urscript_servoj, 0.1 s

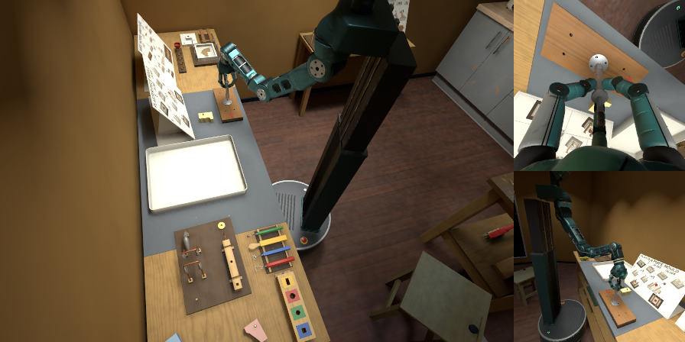R joints 36 38 75 -18 -78 -153, 506 -350 954, -1 1 -100, -43 90 1, 10, tips 0 -13 152, 12 7 152, -12 7 152. Torso joints 729. Base. Camera 242 840 1863, 2 -58 -82, -99 -13 6
servoj([0.6279, 0.6571, 1.3171, -0.3179, -1.3609, -2.6765])
rq_move(237)
set_thumb([0.000, -0.013, 0.152])
set_index([0.012, 0.007, 0.152])
set_middle([-0.012, 0.007, 0.152])
set_torso([0.729])
set_base([0.000, 0.000, 0.0000])

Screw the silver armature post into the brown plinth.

servoj([0.6301, 0.6520, 1.2975, -0.3090, -1.3355, -2.6742])
rq_move(255)
set_thumb([0.000, -0.002, 0.146])
set_index([-0.003, -0.003, 0.142])
set_middle([0.002, -0.003, 0.143])
